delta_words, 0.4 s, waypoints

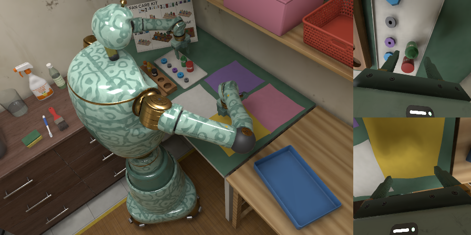R 89 1116 818, 0 100 0, 60 0 -80, 110. L -127 1144 1365, 1 100 -1, 80 0 59, 66. Base. Camera 1237, -11 79 61, 99 14 0

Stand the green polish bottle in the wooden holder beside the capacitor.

R right 0 L left 1 down 49 tipaway 0 B500500500
